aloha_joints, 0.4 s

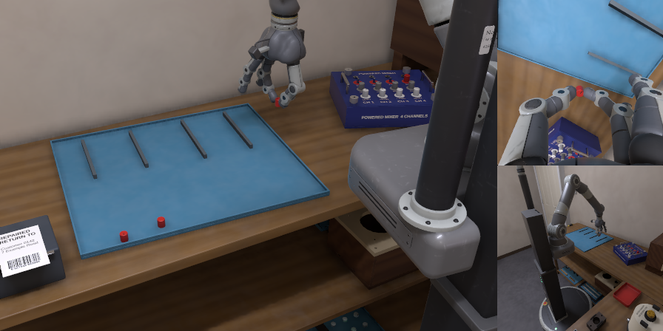R joints -24 32 -14 108 1 46 -32, 579 123 939, 4 2 -100, 92 39 4, 10, tips 0 -18 175, 30 95 177, 0 15 177, -30 95 176. Torso joints 787. Base. Camera -567 600 1549, 79 -28 -55, -33 -94 0
[-0.427, 0.553, -0.245, 1.881, 0.009, 0.804, -0.560, 0.07, 0.000, -0.018, 0.175, 0.030, 0.095, 0.177, 0.000, 0.015, 0.177, -0.030, 0.095, 0.176, 0.787, 0.000, 0.000, 0.000]

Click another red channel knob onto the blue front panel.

[-0.207, 0.597, -0.253, 1.808, 0.012, 0.843, -0.781, 0.00, 0.000, -0.009, 0.171, 0.030, 0.094, 0.177, 0.000, -0.001, 0.170, -0.030, 0.094, 0.176, 0.788, 0.000, 0.000, 0.000]
